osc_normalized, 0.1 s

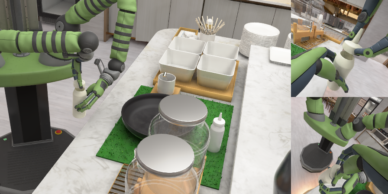R 475 230 238, 1 0 -100, -100 -7 -1, 44, tips 16 10 146, 24 69 144, 6 69 144. L 468 222 123, 0 -80 -60, -99 7 -8, 60, tips 14 -2 147, 23 -76 144, 6 -79 145. Camera 1776 45 1013, -79 30 -54, 31 95 7

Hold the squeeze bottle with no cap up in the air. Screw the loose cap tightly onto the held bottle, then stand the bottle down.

[0.003, 0.002, -0.019, 0.005, -0.013, 0.001, 0.51, 0.000, 0.000, 0.000, 0.000, 0.000, 0.000, 0.000, 0.000, 0.000, 0.001, 0.005, 0.001, 0.014, -0.003, 0.000, 0.23, 0.000, 0.000, 0.000, 0.000, 0.000, 0.000, 0.000, 0.000, 0.000]
